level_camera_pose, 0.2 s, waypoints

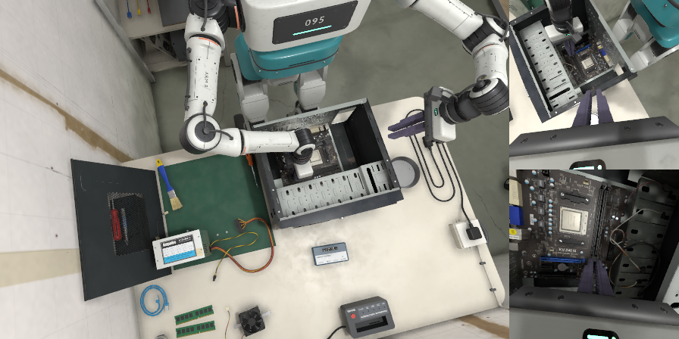R 142 1056 219, 5 98 -18, 24 -19 -95, 7. L 399 820 300, -37 93 4, 10 0 100, 12. Base. Camera 1802, -1 97 22, 100 1 0
R535764305505598482524481405007 L600705325463593504510500600012 B500500500

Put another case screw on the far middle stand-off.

R535763305505598482525481405010 L600705325462593504510500600012
